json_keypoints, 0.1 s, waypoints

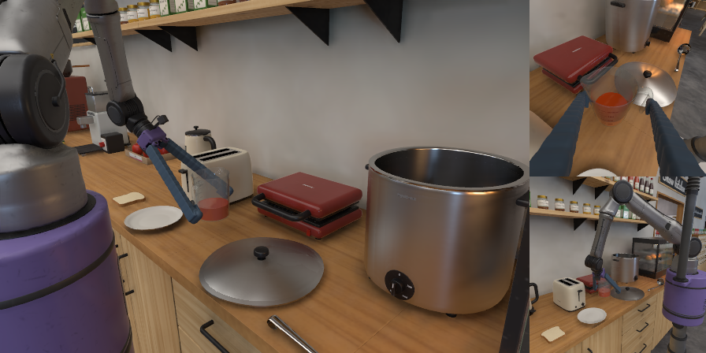R 542 257 111, 32 -63 -71, -89 -45 0, 175. Camera -54 -692 568, 62 72 -32, 75 -66 -4
{"arm": {"points": [503.8, 332.8, 195.8, 629.6, 301.1, 111.4, 455.0, 213.2, 110.5]}}

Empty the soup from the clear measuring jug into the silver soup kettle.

{"arm": {"points": [505.4, 315.9, 292.9, 626.4, 280.7, 208.2, 459.4, 198.7, 208.0]}}
